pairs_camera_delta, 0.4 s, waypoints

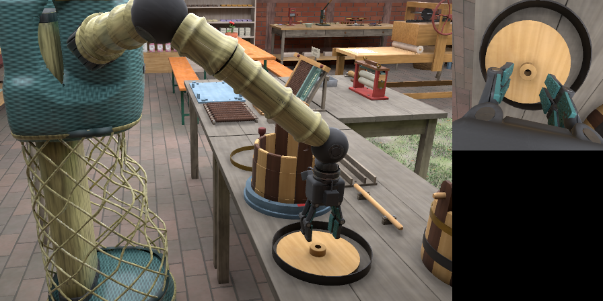R 240 203 1095, -1 93 36, 98 -5 17, 62. Base. Camera 666, 1 -93 -36

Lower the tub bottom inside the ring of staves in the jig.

position x=-1 y=+45 z=+20 rotation rx=-0.3 ry=+0.2 rz=-0.2
